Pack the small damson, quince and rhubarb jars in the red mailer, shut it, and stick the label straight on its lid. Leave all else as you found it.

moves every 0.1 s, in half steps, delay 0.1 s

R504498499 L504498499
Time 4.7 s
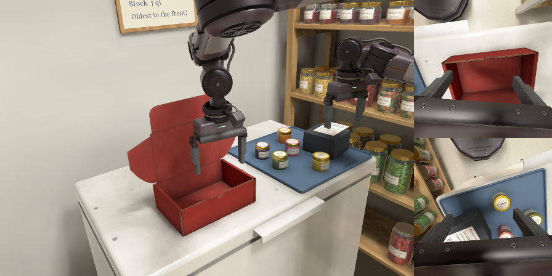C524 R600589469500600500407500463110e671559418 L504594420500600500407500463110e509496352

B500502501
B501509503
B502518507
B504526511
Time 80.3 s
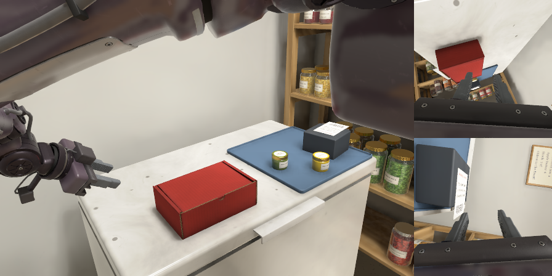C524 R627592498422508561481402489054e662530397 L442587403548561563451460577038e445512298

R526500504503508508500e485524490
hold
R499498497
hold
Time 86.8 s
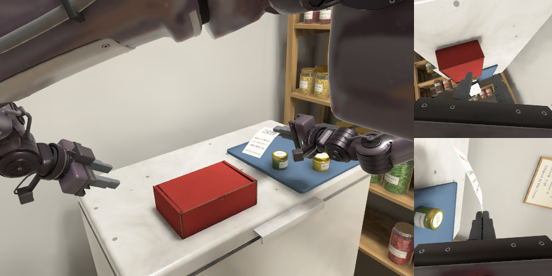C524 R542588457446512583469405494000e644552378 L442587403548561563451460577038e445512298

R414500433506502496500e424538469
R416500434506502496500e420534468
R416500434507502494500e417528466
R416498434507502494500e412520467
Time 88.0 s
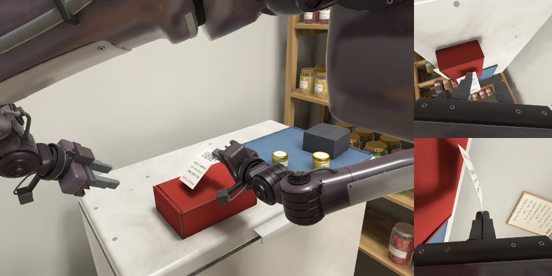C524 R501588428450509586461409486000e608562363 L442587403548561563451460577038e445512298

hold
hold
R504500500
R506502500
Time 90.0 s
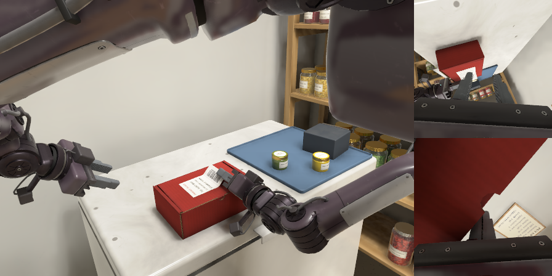C524 R504603430446498584444426462000e602561366 L442587402548561563451460577038e445512298

R504498500500500500512
hold
hold
hold
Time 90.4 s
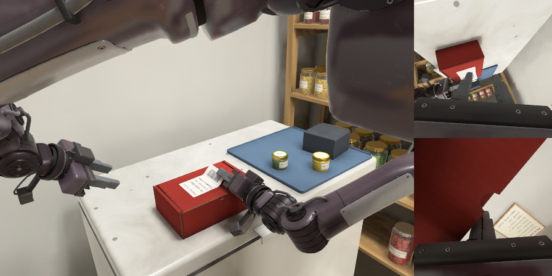C524 R504603430446498584444426462000e602561366 L442587402548561563451460577038e445512298

hold
hold
R504498501
R514486508
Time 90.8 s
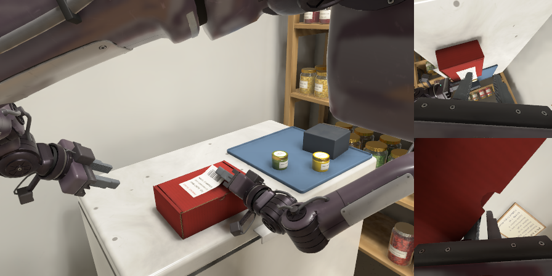C524 R504603430446498584444426462012e602561366 L442587402548561563451460577038e445512298

R525474514
R525478514496500499500
R518486509491500495500
R509492504486500492500e521498517
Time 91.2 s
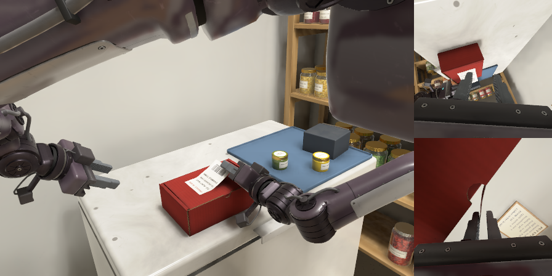C524 R508599433446502584443426465012e611562369 L442587403548561563451460577038e445512298

R506498502483500489500
R504500501478500485500
R506500500472500483500
R509500499470500482500
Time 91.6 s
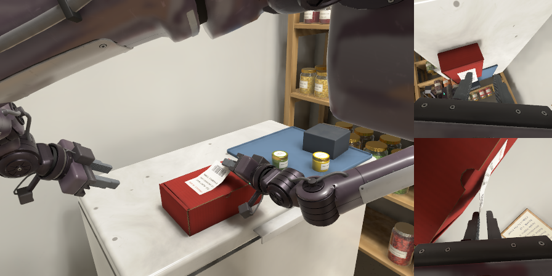C524 R508599433447519583436427476012e615561371 L442587403548561563451460577038e445512298

R509500499472500483500
R506498500482500487500
R505498498488500491500
hold
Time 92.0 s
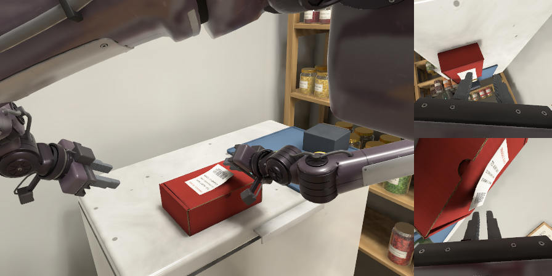C524 R510599433451540577428432489012e618561371 L442587403548561563451460577038e445512298

R503498499498500499500
hold
hold
R476500495
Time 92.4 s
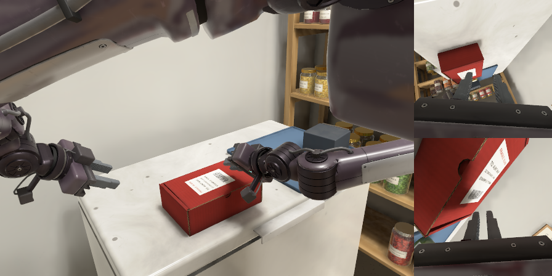C524 R510599433451541577427432489012e618561371 L442587402548561563451460577038e445512298

R447500487
R421500477e419502495
R411506471500498500500e408496495
R427512472
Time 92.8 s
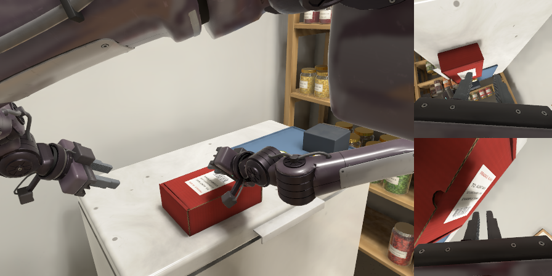C524 R494600429450541577427432489012e603561370 L442587402548561563451460577038e445512298

R453518476
R482526487
R498530495
R504520500
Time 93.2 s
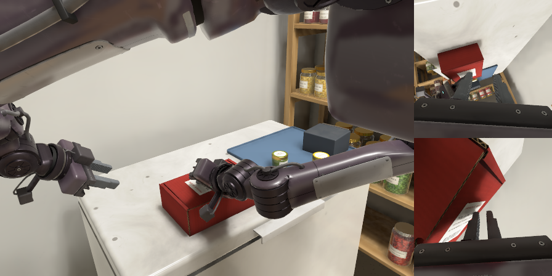C524 R487605426450540577427432489012e595560367 L442587402548561563451460577038e445512298

R504508500
R506496500
R513482505
R537480520
